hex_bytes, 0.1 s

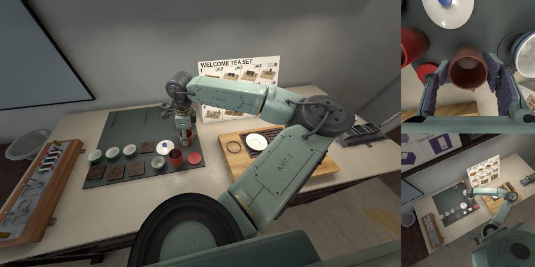R -64 469 378, 0 100 -1, 2 1 100, 63. Base. Head -11 50. Camera 530, 0 77 64, 100 0 0

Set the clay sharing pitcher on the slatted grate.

80080080080080080095E800800800800800
